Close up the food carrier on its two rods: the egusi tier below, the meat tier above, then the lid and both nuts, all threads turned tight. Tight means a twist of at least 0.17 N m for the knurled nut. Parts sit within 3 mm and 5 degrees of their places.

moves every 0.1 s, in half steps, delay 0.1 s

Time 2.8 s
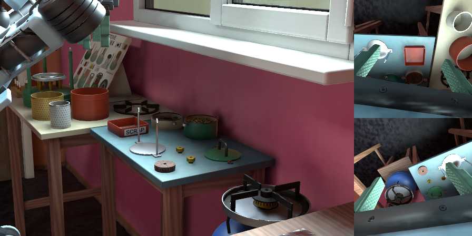C515 R452541566500600500468500595110e450515495 L426553650500600500469500595110e382520710

hold
B501498503
B502493512
B504485524
B507479535
B509473544
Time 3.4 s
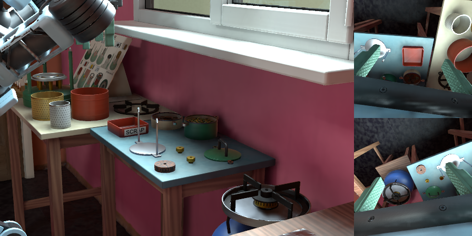C515 R455540568500600500464500593110e455515496 L425553650500600500464500593110e379520709

B510470549
B511468553
B511468554
B511470551
B509473545
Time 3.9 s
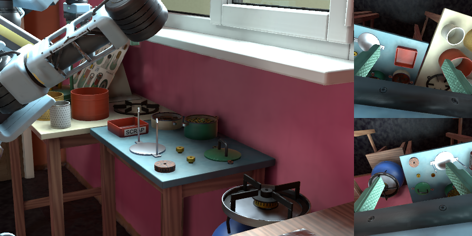C515 R468541576500600500445500583110e484515507 L421553650500600500446500584110e363520698

B507478537
B505484527
B503491516
hold
hold
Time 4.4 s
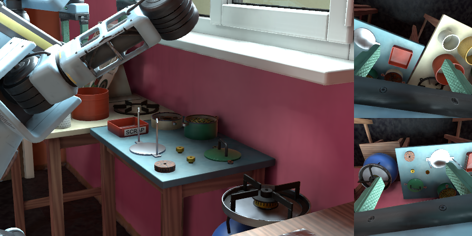C515 R473541581500600500438500578110e495515514 L419553650500600500438500579110e357520692

hold
hold
hold
hold
hold
R500504500e509516509 L500504500e507512503
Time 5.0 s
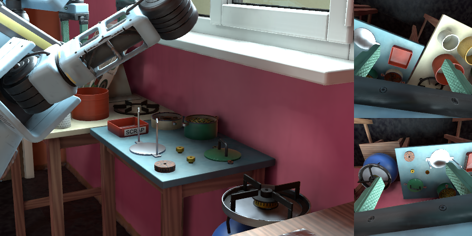C515 R472541581500600500438500578110e495515513 L419553651500600500438500579110e357520693

R502516501e525556531 L502516501e523548513
R503534503e526574534 L502534501499500502500e537582519
R503548503499500502500e518564519 L501546503e540596518
R500548500e511550505 L499550502e536592517
R499548497e508544501 L498548499e532584512
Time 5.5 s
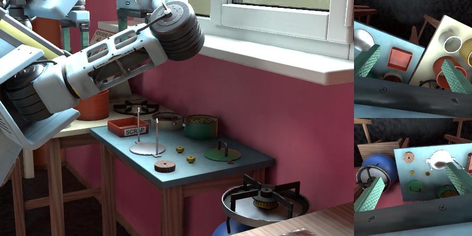C515 R473547581500600500438500578110e499528519 L419559651499600500438500579110e364535696

R499540497e505540502 L501540498e525566507
R498524499e502528505 L501524498e516540503
R498504499501500498500e500510504 L498506499
L496498498501500498500
R498500499
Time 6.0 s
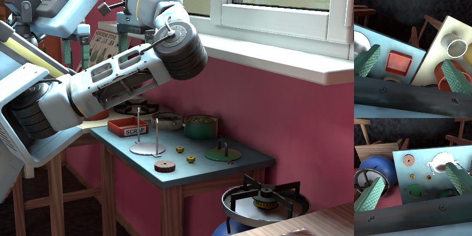C515 R473555581500600500438500578110e501537519 L419568651500600500438500579110e369549698

L500502500
hold
R500506504499504502460 L505506502501502498460
R499518513499516502460 L515518507503510493460e493500501
R497538525498534504460 L528536515507520485460e480500504
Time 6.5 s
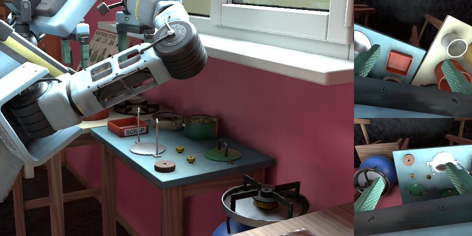C515 R472556581500600500439500579107e501537519 L419568651501600500439500579104e369549698

R494558541499552506460 L545554523510530478460e472506509
R493572554499566508462 L557568528513540471464e476530513
R493580558499574508500 L563576531516546465500e476552518
R495580559499574511500 L559572529516550470500
R498574558505568522500 L546558521514558484500
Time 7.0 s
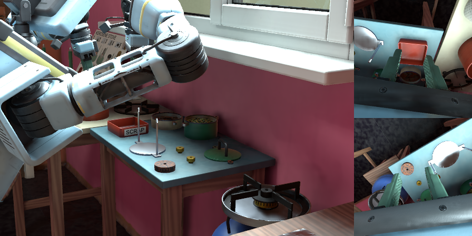C515 R471572593494600499485500599040e502540525 L432583657524597507466502594040e363555701

R498566556516560533500 L533542515514566498500
R500558553526554545500e519562463 L524532511515572507500
R502552554531550552500 L517528510514576513500
R506548555533550552500 L514526508513578515500
R512546560535550553500 L514526508515578516500
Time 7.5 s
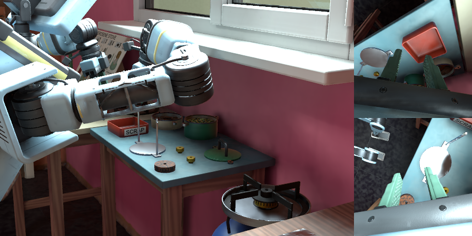C515 R470590608466591524542492590040e506555521 L441595661528596501529491595040e363564702

R520538562535550553500 L515526511516576514500
R531532562530546549500 L514524513516576514500e527500493
R543530566521534536500e500550500 L511520514515578516500
R552530570511520520500e502532534 L511516514515578516500
R562526572501506503500e502518563 L509514513514576513500
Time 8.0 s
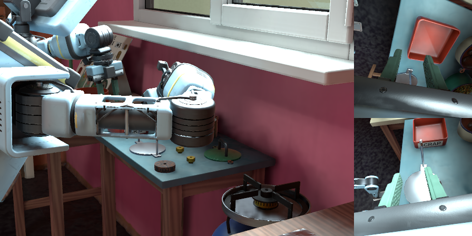C515 R478602627450559564579500561040e508575517 L445602665512599499590490543040e372566700

R568522573494496495500e499506583 L509510513514576513500
R569514571491494491500 L507504514516576514500
R572512568489494491500 L508500517518576508500
R571510565491494491500 L514490522524574496500
R559508558493494492500 L517478525527570484500
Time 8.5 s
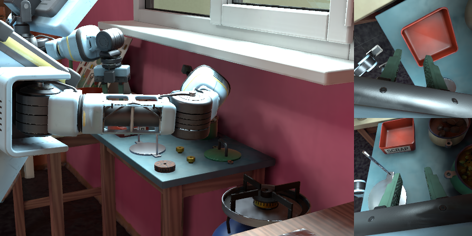C515 R495607645451564559577501563040e507576537 L447603668504600508598498479040e377565698

R543504541494496493500 L514462526528568478500e461482513
R526502525496498494500 L511450525529570474500e450478514
R511500509 L510442522529568474500
L510444518528562478500
R502500501 L507458514520548485500e463506509
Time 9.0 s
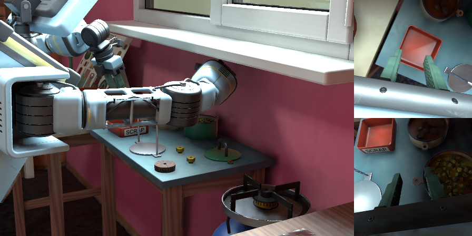C515 R505608654452569554575501566040e502574553 L451591675538590523558496419040e365561701

L505474509513530491500
L502488505505514494500
L500498500501504498500
hold
hold
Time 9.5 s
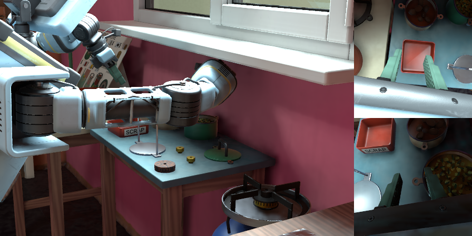C515 R505608655452569554575500566040e502574554 L452586677548585522541500409040e361562702

R502514505500504500500 L500500500
R503528512500508500500
R500530509500506500500
R501524503
R500520500
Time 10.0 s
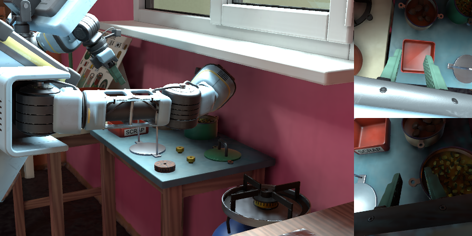C515 R505613656454569556578500563040e501576554 L452586677548585522541500409040e361562702

R500516500
R500510500
hold
hold
R500500500500500500460
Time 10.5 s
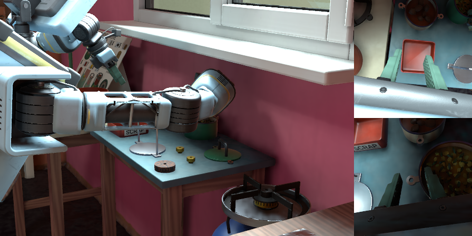C515 R505616656454569556578500563040e501578554 L452586677548585522541500409040e361562702

hold
hold
hold
hold
hold
R493486497
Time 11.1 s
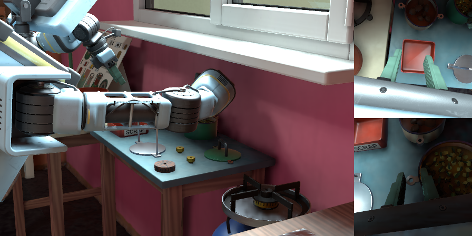C515 R505616656454569556578501563027e501578554 L452586677548585522541500409040e362562702

R487474494500502500500
R485472495501512498500
R483480494501522498500
R484486493503528499500
R484486493503532499500e515472452
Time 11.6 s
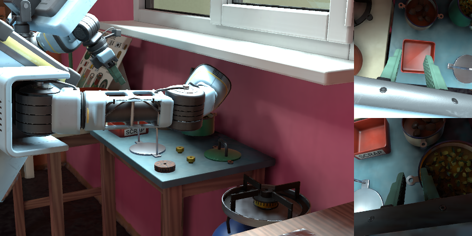C515 R502612655461570560585501553027e504575548 L452586677548585522541500409040e361562702

R482488492503534499500
R480488491503536499500
R478488490500534500500
R476486489500534500500
R475486488500536500500
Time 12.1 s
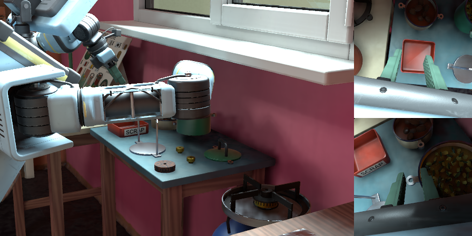C515 R496609652483570570597500523027e506566537 L452586677548585522541500409040e362562702

R475484487500534500500
R475482487500534500500
R475480487500536500500e491460505
R475478488503536499500e491468509
R475474488503534499500e490474517
